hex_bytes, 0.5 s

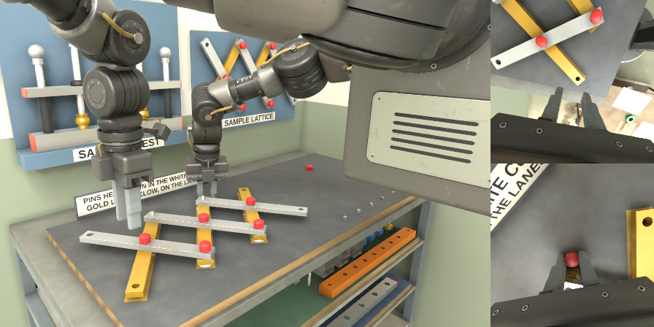R -103 397 939, -4 98 17, 98 0 21, 23. L -193 271 557, 0 100 0, 67 0 -74, 32. Camera 433, 0 30 95, 100 -1 0

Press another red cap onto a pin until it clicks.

8167FA792800800800FEE800800800800800800B45
